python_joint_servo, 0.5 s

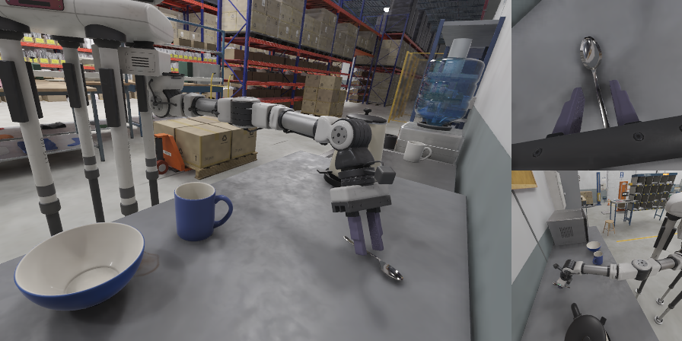R joints 33 93 90 31 83 62 10, 742 -641 22, 14 -48 -87, -96 -29 0, 34. Torso joints 606. Camera 452 -1009 321, 14 92 -37, 99 -11 8
arm.servo_j([0.577, 1.615, 1.577, 0.544, 1.453, 1.088, 0.181])
arm.gripper.move(0.034)
torso.move(0.606)

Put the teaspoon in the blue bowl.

arm.servo_j([0.585, 1.594, 1.581, 0.531, 1.456, 1.071, 0.190])
